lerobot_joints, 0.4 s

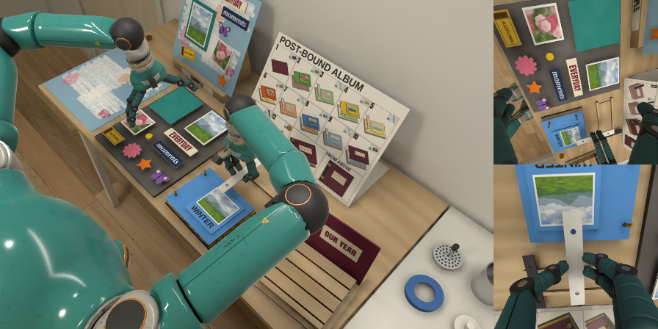R joints 121 43 -86 87 100 -81 -16, 535 -27 72, 1 1 -100, 8 100 1, 18, tips 0 -18 145, 12 17 146, -12 17 146. L joints 119 83 -76 112 -77 82 37, 505 223 171, 16 -11 -98, 93 -31 19, 126, tips 0 94 133, 12 -93 134, -12 -93 134. Torso joints 388. Base. Camera 46 -483 963, 46 41 -79, 67 -74 1
{"right_j1.pos": 120.5, "right_j2.pos": 42.5, "right_j3.pos": -86.4, "right_j4.pos": 86.5, "right_j5.pos": 100.0, "right_j6.pos": -81.2, "right_j7.pos": -16.3, "right_grip.pos": 15, "right_thumb_x.pos": 0.0, "right_thumb_y.pos": -18.5, "right_thumb_z.pos": 144.7, "right_index_x.pos": 11.5, "right_index_y.pos": 16.9, "right_index_z.pos": 146.5, "right_middle_x.pos": -11.5, "right_middle_y.pos": 17.1, "right_middle_z.pos": 145.9, "left_j1.pos": 118.6, "left_j2.pos": 82.9, "left_j3.pos": -76.2, "left_j4.pos": 111.6, "left_j5.pos": -77.1, "left_j6.pos": 82.2, "left_j7.pos": 37.3, "left_grip.pos": 100, "left_thumb_x.pos": 0.0, "left_thumb_y.pos": 94.1, "left_thumb_z.pos": 132.6, "left_index_x.pos": 11.5, "left_index_y.pos": -92.9, "left_index_z.pos": 134.5, "left_middle_x.pos": -11.5, "left_middle_y.pos": -93.1, "left_middle_z.pos": 134.0, "t1.pos": 388.4, "forward.pos": 0.0, "left.pos": 0.0, "turn_left.pos": 0.0}

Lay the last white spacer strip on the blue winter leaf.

{"right_j1.pos": 124.1, "right_j2.pos": 37.3, "right_j3.pos": -87.0, "right_j4.pos": 96.1, "right_j5.pos": 100.6, "right_j6.pos": -78.9, "right_j7.pos": -0.7, "right_grip.pos": 3, "right_thumb_x.pos": 0.0, "right_thumb_y.pos": -1.4, "right_thumb_z.pos": 138.0, "right_index_x.pos": 11.5, "right_index_y.pos": 2.0, "right_index_z.pos": 141.2, "right_middle_x.pos": -11.5, "right_middle_y.pos": 4.0, "right_middle_z.pos": 140.7, "left_j1.pos": 118.9, "left_j2.pos": 83.0, "left_j3.pos": -76.0, "left_j4.pos": 111.6, "left_j5.pos": -77.0, "left_j6.pos": 82.5, "left_j7.pos": 37.4, "left_grip.pos": 100, "left_thumb_x.pos": 0.0, "left_thumb_y.pos": 93.7, "left_thumb_z.pos": 133.1, "left_index_x.pos": 11.5, "left_index_y.pos": -93.1, "left_index_z.pos": 134.7, "left_middle_x.pos": -11.5, "left_middle_y.pos": -93.1, "left_middle_z.pos": 134.6, "t1.pos": 386.6, "forward.pos": 0.0, "left.pos": 0.0, "turn_left.pos": 0.0}
